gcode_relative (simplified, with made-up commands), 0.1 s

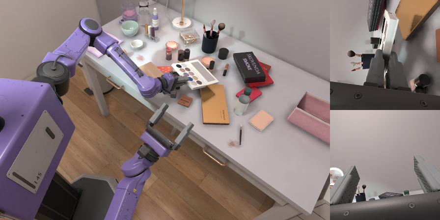R 502 168 317, 50 72 48, 82 -57 0, 94. L 508 528 112, 73 61 -30, -25 -17 -95, 11. Camera 524 -225 882, -9 59 -80, 99 15 0

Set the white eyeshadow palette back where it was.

T2 G91 G1 X3.1 Y2.7 Z-9.7 A0.0 B0.0 C0.0 S6.0
